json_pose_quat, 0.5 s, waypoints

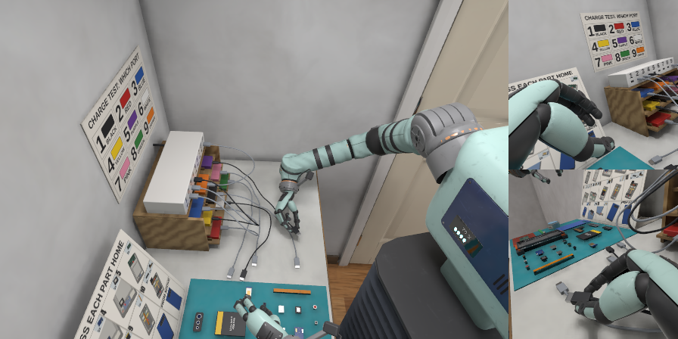R 276 -340 48, -28 78 -56, 93 36 3, 4, tips 13 27 105, 13 51 106, 5 37 57. L 453 -67 208, 3 -72 -69, -78 42 -47, 26, tips 13 -20 104, 18 -58 105, 4 -58 105. Base. Camera 509 192 875, -14 -69 -71, -98 19 0
{"right": {"position": [0.276, -0.340, 0.048], "rotation": [0.379, -0.494, -0.732, -0.276], "gripper": 0.004, "thumb": [0.013, 0.027, 0.105], "index": [0.013, 0.051, 0.106], "middle": [0.005, 0.037, 0.057]}, "left": {"position": [0.453, -0.067, 0.208], "rotation": [0.158, 0.400, -0.829, 0.358], "gripper": 0.026, "thumb": [0.013, -0.020, 0.104], "index": [0.018, -0.058, 0.105], "middle": [0.004, -0.058, 0.105]}, "base": [0.000, 0.000, 0.000]}

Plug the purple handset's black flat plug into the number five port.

{"right": {"position": [0.283, -0.364, 0.122], "rotation": [0.284, -0.670, -0.612, -0.310], "gripper": 0.000, "thumb": [0.014, 0.035, 0.103], "index": [0.014, 0.043, 0.104], "middle": [0.005, 0.037, 0.056]}, "left": {"position": [0.453, -0.066, 0.208], "index": [0.018, -0.059, 0.105]}}
